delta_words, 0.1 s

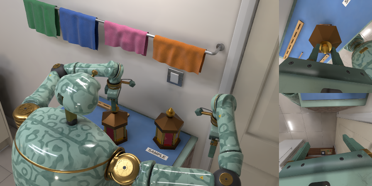R 333 845 799, 1 100 0, 33 0 94, 110. L -90 895 1089, 0 100 1, -14 1 -99, 38. Base. Camera 1119, 2 60 80, 100 -4 0

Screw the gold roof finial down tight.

L away 1 ccw 26 B500500500
